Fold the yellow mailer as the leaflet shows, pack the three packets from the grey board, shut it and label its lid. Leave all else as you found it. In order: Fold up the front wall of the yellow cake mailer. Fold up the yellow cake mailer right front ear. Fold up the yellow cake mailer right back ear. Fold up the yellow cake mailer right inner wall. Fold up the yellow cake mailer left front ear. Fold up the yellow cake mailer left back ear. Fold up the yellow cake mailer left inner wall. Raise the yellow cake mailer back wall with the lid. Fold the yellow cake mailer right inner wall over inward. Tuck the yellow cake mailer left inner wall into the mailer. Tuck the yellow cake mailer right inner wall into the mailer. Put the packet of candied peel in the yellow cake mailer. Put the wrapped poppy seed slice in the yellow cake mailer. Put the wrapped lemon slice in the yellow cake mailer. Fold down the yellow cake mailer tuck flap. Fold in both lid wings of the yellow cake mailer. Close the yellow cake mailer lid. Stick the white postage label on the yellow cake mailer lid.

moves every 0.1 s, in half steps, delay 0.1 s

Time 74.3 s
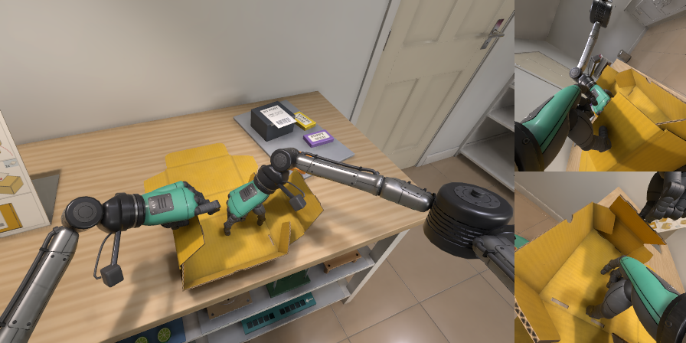C546 R496650346500600501407501463048t515505625i515593625m507544574r491540566l479539559e586589313 L473624334529586542411540479028t515483606i516422607m506456575r490460566l478461559e424607232

Rt499502500i502481501 L517524510
Lt501502500
Ri502481501
Rt499501500i502481501
hold
Ri502481500 Lt502502500
Ri503480500
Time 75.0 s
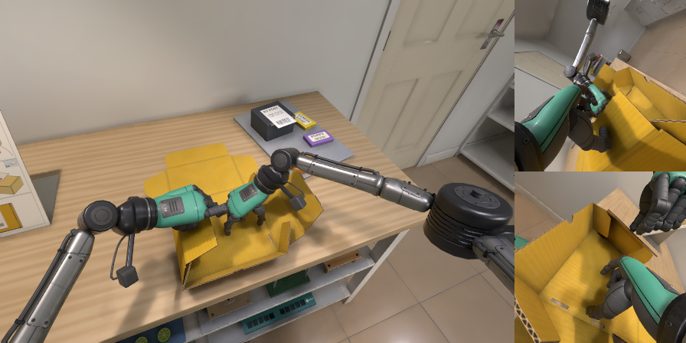C546 R496650346500600501407500463048t515504625i515592626m507544574r491540566l479539559e586589313 L476627335529586542411540479029t515483607i516422607m506456575r490460566l478461559e426609233

Rt500501500
Rt500501500 L500500504499500503500t501501500
Rt500501500 L498480505493496514500
L497458508487490525500
Rt499501500 L493450509475490528500
